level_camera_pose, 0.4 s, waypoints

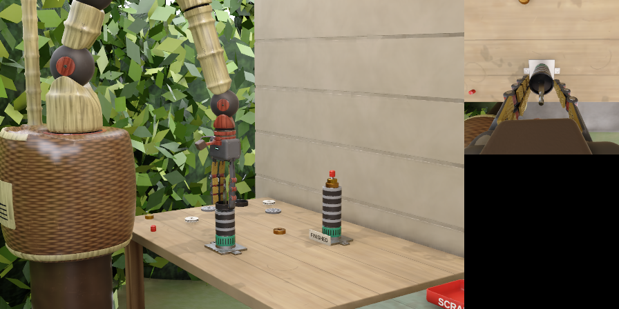R -25 429 1938, -1 100 0, 56 1 -83, 56. Base. Camera 581, 0 15 99, 100 1 0
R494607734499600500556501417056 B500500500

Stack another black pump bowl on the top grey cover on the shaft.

R493609734500600500556500417067
